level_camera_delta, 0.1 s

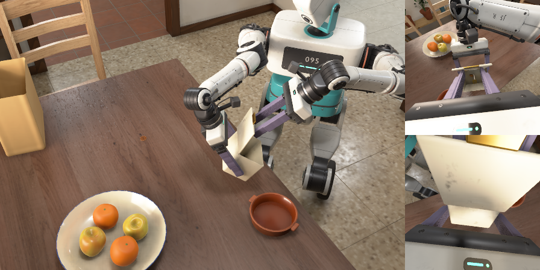R 113 967 897, 47 88 -1, -3 0 -100, 110. L 156 833 895, -71 71 2, 3 0 100, 46. Camera 1815, 0 70 72, 100 0 0

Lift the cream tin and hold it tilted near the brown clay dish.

R501500500500500502490 L503506500500500499500
